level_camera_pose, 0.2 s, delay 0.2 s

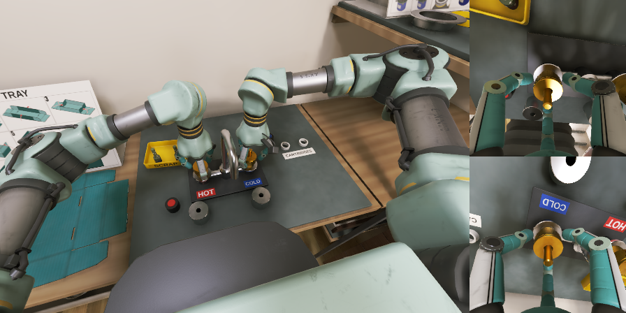R 49 467 377, -3 100 -3, -100 -3 -2, 53, tips 0 -35 146, 30 17 147, -30 18 146. L -107 465 337, 0 100 0, 63 0 78, 53, tips 0 35 146, 30 -18 146, -30 -17 146. Base. Head -14 51. Camera 1446, 0 78 63, 100 0 0
R512617344497600497400497498053t500500500i500500500m500500500 L473616334500600500563500578053t500500500i500500500m500500500 B500500500 E500500

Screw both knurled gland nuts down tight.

R512616344497600498441497419053 L473616334500600500477500597053t500501500m499500500 E501500
